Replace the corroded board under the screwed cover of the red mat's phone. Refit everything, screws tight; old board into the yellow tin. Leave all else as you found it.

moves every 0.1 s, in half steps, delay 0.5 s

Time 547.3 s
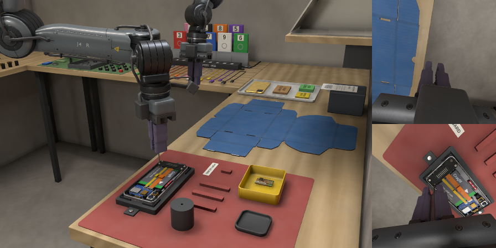C521 R480589438500600500542500409012e403522454 L503576529492599485410500544010e512470605

R500502500500500500500
hold
hold
R500498500500492500500
R500494500500482500500
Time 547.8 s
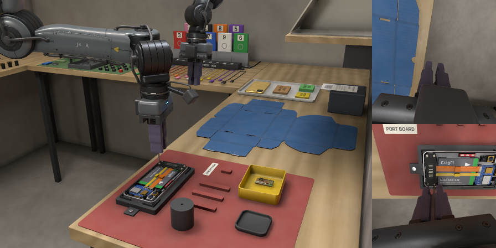C521 R480589437500600500472500404012e403522453 L503576529492599485410500544010e512470605

R500494500500464500500
R500496500500444500500
R500498500500420500500
R500498500500402500500
R500500500501394499500
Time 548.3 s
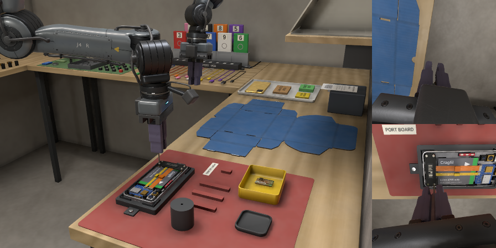C521 R480589437500600500473500404012e402522453 L503576529492599485410500544010e512470605

R500500500501392499500
R499500501500392500500
R500498500500394500500
R500500500500394500500
R500500500501394499500
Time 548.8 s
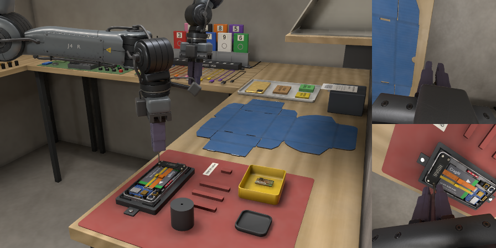C521 R480588437499600500535500406012e398523448 L503576529492598485410500544010e512470605

R500500500503392500500
R500500500500392500500
R500500500500394500500
R499500501500394500500
R500500500500394500500
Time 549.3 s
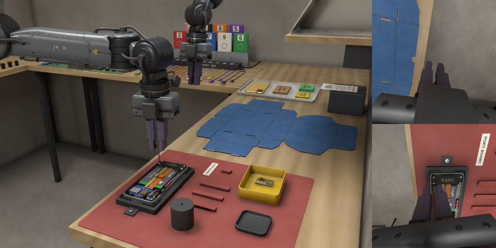C521 R480588438500600499598500482012e392523446 L503576529492599485410500544010e512470605

R500500500500392500500
R500500500501392501500
R500500500501394501500
R500498500500394500500
R500498500500394500500
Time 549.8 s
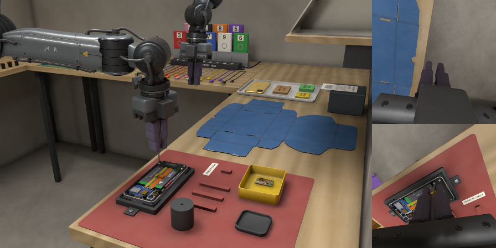C521 R479588437500600500573500569012e389523446 L503576529492598485410500544010e512470605

R500500500500392500500e521500487
R501500499500392500500
R500500497501394501500
R499502501501394501500
R500500503500392500500
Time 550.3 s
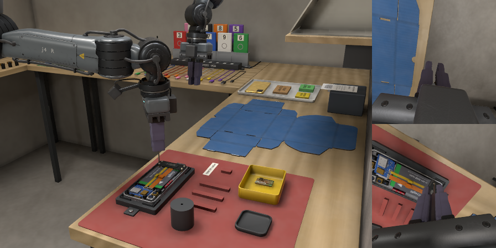C521 R479588438500600500468500595012e391523445 L503576529492599485410500544010e512470605

R500500497500392500500e520498483
R501500499501394501500e510500496
R500500503500394500500e501500501
R500498503500392500500e500502500
R500500500500396500500e503500497
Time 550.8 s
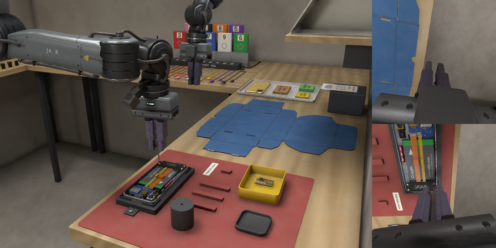C521 R479588437500600500405500531012e397523441 L503576529492599485410500544010e512470605

R501500501500414500500e500500497
R500500500500436500500e497500500
R500500500500464500500
hold
hold
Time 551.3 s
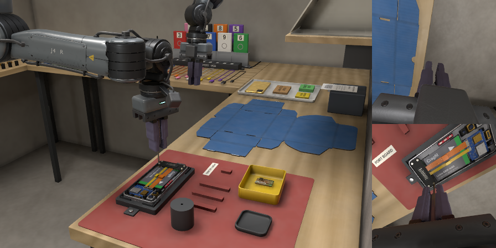C521 R479588437500600500433500426012e400522439 L503576529492599485410500544010e512470605

hold
hold
hold
hold
hold
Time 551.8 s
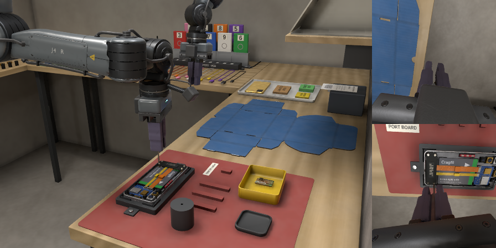C521 R479588438500600500477500403012e400522438 L503576529492599485410500544010e512470605

R500502500
R501506499
R501506499
R500504500
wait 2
R500502500500524500500
R500502500500554500500
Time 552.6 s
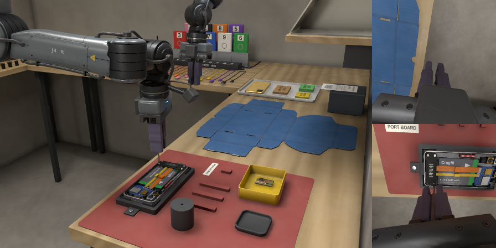C521 R479589437500600500477500403012e400522437 L503576529492599485410500544010e512470605

R500504500500580500500
R500504500500600500500
R497504500500608500500
R497504500500610500500
R497504500500610500500
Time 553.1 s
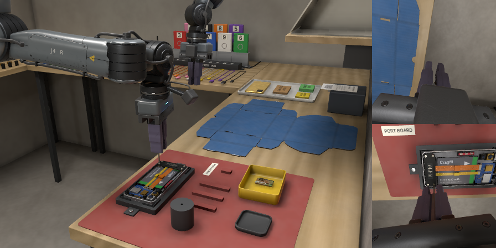C521 R480589437500600500464500407012e399522437 L503576529492599485410500544010e512470605

R499504501500610500500
R499504501500612500500
R499502501501610499500
R499502501501610499500
R499504501500610500500
